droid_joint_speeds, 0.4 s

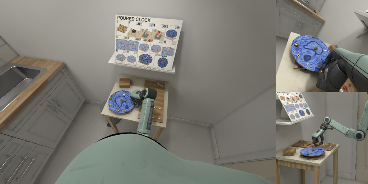R joints 29 10 106 29 -92 -46, 558 -143 53, -1 0 -100, 91 41 -1, 4, tips 22 38 129, 24 69 131, 8 54 78, -13 51 69. Torso joints 710. Base. Head -17 53. Camera 101 -22 822, 58 -18 -80, -30 -96 0

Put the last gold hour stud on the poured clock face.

[-0.11, 0.03, -0.04, -0.05, 0.05, 0.08, 1.00, 0.000, 0.000, 0.000, 0.000, 0.000, 0.000, 0.000, 0.000, 0.000, 0.000, 0.000, 0.000, 0.000, 0.000, 0.000, 0.000, 0.00, 0.00]
